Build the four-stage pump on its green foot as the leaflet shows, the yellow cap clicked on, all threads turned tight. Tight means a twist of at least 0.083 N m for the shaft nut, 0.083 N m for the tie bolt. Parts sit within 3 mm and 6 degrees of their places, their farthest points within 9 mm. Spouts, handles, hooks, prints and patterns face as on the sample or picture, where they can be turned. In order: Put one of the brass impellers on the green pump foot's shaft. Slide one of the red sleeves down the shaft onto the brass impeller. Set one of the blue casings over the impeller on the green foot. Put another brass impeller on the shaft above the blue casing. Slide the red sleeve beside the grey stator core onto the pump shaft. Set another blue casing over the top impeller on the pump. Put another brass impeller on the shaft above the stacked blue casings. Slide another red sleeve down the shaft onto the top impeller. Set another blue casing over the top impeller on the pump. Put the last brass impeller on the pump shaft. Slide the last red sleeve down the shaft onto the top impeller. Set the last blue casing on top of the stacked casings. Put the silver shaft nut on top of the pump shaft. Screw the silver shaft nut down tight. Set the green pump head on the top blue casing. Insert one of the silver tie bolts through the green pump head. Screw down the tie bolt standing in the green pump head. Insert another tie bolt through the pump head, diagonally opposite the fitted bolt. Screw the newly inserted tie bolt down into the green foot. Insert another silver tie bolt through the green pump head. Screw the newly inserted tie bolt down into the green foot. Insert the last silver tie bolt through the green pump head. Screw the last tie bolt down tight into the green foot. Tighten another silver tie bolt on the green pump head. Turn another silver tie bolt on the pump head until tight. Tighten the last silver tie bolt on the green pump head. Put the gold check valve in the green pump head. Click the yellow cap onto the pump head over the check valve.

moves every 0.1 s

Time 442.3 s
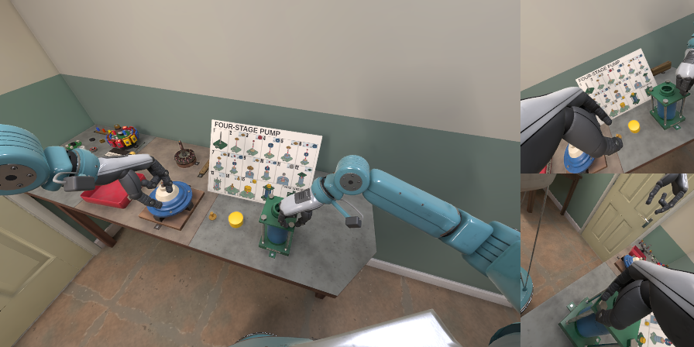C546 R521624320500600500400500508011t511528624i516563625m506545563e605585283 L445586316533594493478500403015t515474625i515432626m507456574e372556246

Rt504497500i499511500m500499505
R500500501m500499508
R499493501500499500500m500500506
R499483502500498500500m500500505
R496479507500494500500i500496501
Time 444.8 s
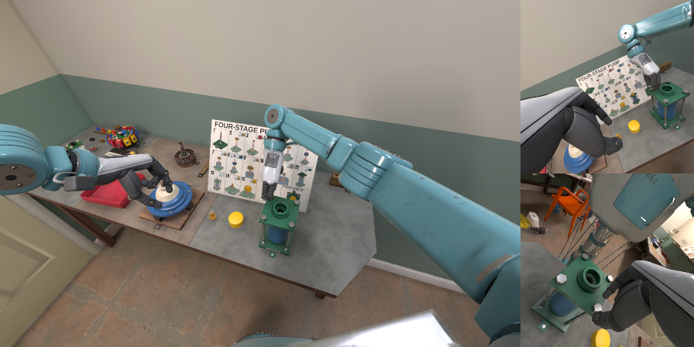C546 R508620346500600500472500404015t515525624i515568625m506544574e550565314 L445586316533594492478500402015t515474625i515432626m507456574e372556245

hold
hold
hold
R499504500501500500500
R499507501501499500500
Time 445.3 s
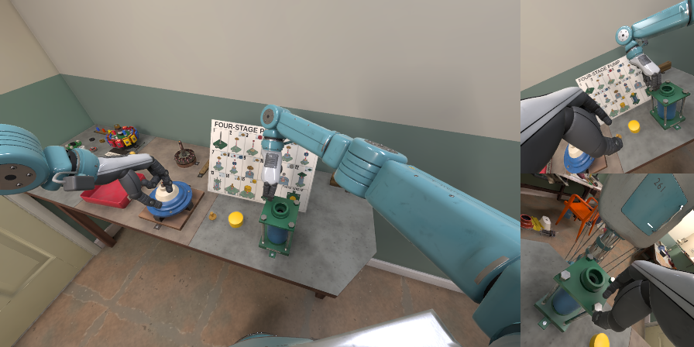C546 R507621346500600500478500402015t515525624i515568625m506544574e548563314 L445586316533594493478500403015t515474625i515432626m507456574e372556245

R500508500
R500507500t501502500i500498500
R500506500t501505500i500496500
hold
R500502500t500505500i500496500
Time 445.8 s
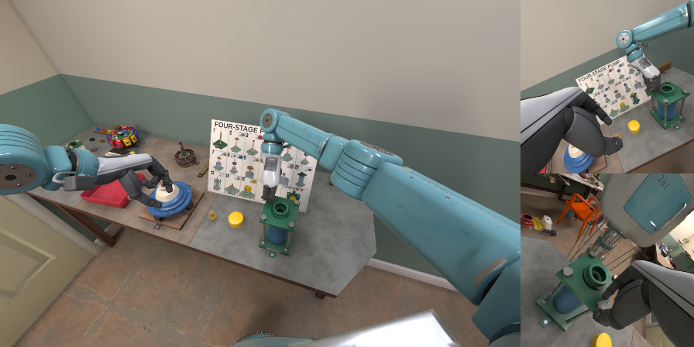C546 R507624346500600500479500402010t515529624i515565625m506544574e546564314 L445586316533594493478500403015t515474625i515432626m507456574e372556246

Rt500504500i500495500
R500502501500503500500t499504500
R500503501500507500500t500499500i501494500
R500503500501517500500i501494500
R500503500501527500500i501494500
